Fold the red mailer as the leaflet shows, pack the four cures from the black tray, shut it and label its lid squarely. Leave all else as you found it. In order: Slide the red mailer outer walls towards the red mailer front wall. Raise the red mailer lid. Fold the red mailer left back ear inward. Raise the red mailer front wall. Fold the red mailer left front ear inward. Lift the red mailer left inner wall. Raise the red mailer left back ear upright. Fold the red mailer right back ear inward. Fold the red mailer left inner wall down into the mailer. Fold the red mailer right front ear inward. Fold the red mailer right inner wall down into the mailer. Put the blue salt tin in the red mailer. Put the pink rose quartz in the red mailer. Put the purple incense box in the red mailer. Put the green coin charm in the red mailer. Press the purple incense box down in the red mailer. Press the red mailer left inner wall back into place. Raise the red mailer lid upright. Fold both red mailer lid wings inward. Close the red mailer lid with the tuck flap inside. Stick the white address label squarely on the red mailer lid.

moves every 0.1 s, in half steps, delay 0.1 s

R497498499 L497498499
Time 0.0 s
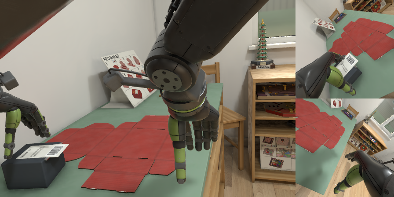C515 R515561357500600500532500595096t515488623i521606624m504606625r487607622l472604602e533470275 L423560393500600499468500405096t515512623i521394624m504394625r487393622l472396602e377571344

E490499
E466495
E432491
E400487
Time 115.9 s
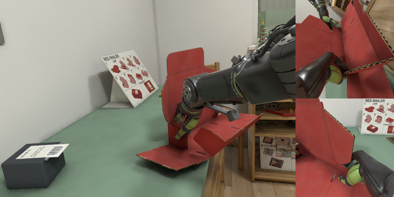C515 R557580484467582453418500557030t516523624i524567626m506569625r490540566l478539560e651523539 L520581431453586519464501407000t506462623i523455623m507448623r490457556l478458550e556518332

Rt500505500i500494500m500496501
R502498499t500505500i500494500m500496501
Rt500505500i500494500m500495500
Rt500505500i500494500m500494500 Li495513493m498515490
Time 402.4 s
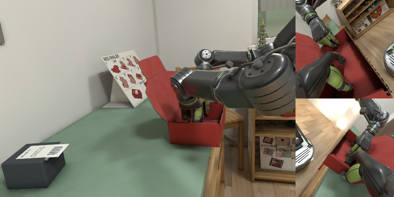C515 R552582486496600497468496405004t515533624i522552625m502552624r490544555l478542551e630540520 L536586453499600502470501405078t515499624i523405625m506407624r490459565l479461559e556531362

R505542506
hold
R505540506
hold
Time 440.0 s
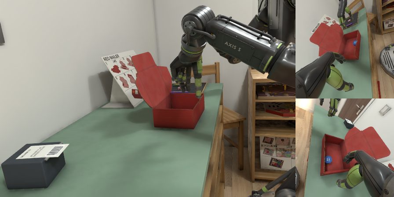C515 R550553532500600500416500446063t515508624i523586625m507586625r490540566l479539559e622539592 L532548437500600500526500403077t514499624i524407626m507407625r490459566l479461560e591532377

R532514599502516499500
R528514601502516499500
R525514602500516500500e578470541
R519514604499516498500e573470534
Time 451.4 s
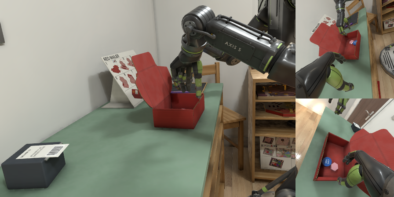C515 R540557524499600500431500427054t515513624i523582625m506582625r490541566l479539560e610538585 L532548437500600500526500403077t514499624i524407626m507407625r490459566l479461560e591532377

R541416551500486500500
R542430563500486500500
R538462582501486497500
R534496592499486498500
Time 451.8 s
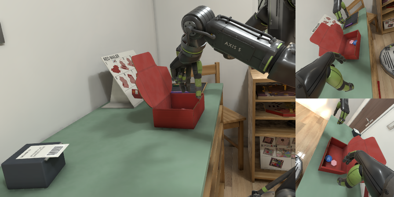C515 R548541535499600500439499421055t515512625i523581625m506582626r490541566l479539560e614531594 L531548437500600500526500403077t514499624i524407626m507407625r490459566l479461560e591532377

R524528594499486498500
R515550589499486498500
R509560584499486498500
R507564583500486500500
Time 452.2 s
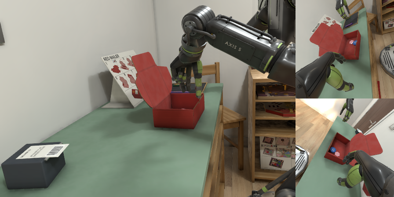C515 R552549555500600500448500415055t515512625i523581625m506582626r490541566l479539560e627530602 L532548437500600500526500403077t514499624i524407626m507407625r490459566l479461560e591532377

R503562585500486500500
R497558587502486499500
R485548589503486501500
R475538591501486502500
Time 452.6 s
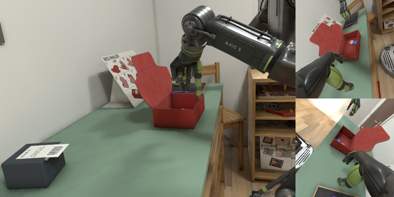C515 R551563576500600500458500409055t515512625i523581625m506582626r490541566l479539560e630529603 L532548437500600500526500403077t514499624i524407626m507407625r490459566l479461560e591532377

R462522590500488500500
R452514585502490499500
R451526577
R460538563503498501500
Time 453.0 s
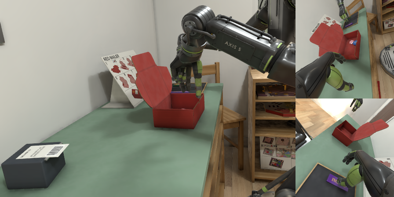C515 R543568592500600499465499406055t515512625i523581625m506582626r490541566l479539560e618525601 L532548438500600500526500403077t514499624i524407626m507407625r490459566l479461560e591532377

R479528534
hold
hold
R503498501
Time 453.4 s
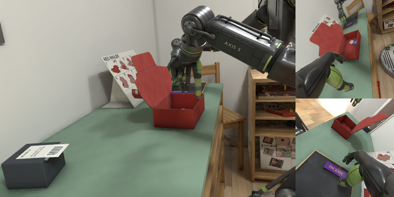C515 R539573598500600500465500406055t515512625i523581625m506582626r490541566l479539560e614524599 L532548437500600500526500403077t514499624i524407626m507407625r490459566l479461560e591532377

hold
hold
hold
hold
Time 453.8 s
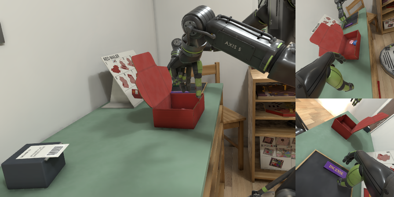C515 R538573599500600500465500406055t515512625i523581625m506582626r490541566l479539560e614524599 L532548437500600500526500403077t514499624i524407626m507407625r490459566l479461560e591532377

R501498497
R501498497
hold
hold
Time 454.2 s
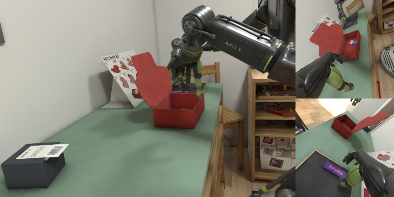C515 R538573598500600500465500406055t515512625i523581625m506582626r490541566l479539560e613524599 L532548437500600500526500403077t514499624i524407626m507407625r490459566l479461560e591532377

R503516497t500505500i500499500m500498500
R504534494t501513499i500494500m500494499r500500499l500500498
R504542494t500505499i500498500m500498499r500499500l501500500
R503540497t501512498i500493500m500493499r500500498l500500499
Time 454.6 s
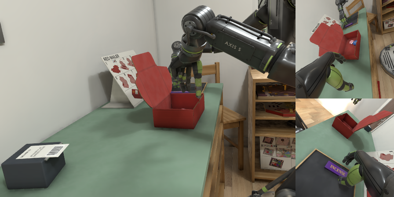C515 R539579597500600500465500406042t516521624i523578625m506578625r490540565l479539559e613526598 L532548437500600500526500403077t514499624i524407626m507407625r490459566l479461560e591532377

R504542499t499495500i500499500m500500501r500500501l500500501
R502540499m500500501
R502524499i500502500
hold
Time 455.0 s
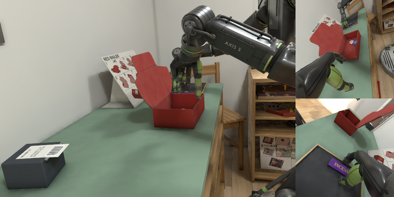C515 R539587597500600500465500406044t515517624i523576625m506576625r490540566l478539560e612528596 L532548437500600500526500403077t514499624i524407626m507407625r490459566l479461560e591532377

hold
R501502497t500505500i500496500m500495500
hold
R501502497i500496500m500495500
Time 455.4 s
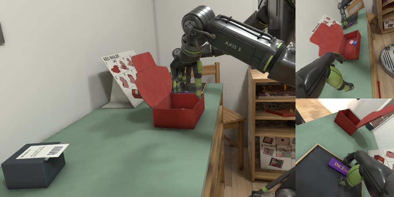C515 R539587597500600500465500406038t515520624i523573625m506572625r490540566l478539560e612529595 L532548437500600500526500403077t514499624i524407626m507407625r490459566l479461560e591532377

R501502497t500504500i500496500m500495500
R501502497i500496500m500495500
Rt500503500i500496500m500495500
Rt500504500i500496500m500495500
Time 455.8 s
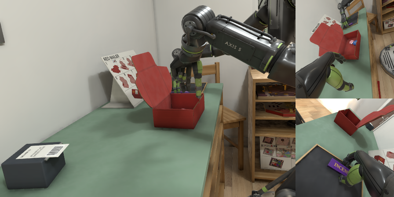C515 R538587596500600500465500406031t515523624i523569625m506566625r490540566l478539560e612529595 L532548437500600500526500403077t514499624i524407626m507407625r490459566l479461560e591532377

R503504501t500499500i500496500m501500500
Ri500495500
Ri500495500m500501500
Ri500495500
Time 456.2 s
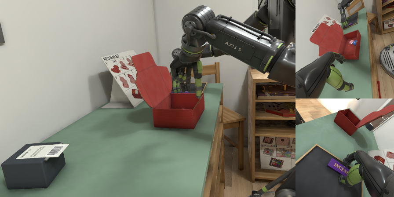C515 R538587596499600500465499406030t515522624i524566626m507566625r490540566l478539560e612529595 L532548437500600500526500403077t514499624i524407626m507407625r490459566l479461560e591532377

Ri500494500
Ri500493499
Rt500502500i500497499m500499500
R505498502t501508499i499496498m500497499r500500499l501500499
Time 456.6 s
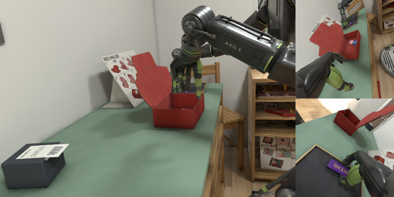C515 R538587596499600499465499406029t515521624i524563626m506566625r490540566l478539560e612529595 L532548437500600500526500403077t514499624i524407626m507407625r490459566l479461560e591532377

R509464495t501514497i499494498m500494498r500500497l501500497
R512426482t502516497i499492498m500494498
R520410464500504500500r500500497l501500497
R527416447500508500500i498491498m500494498r500500497
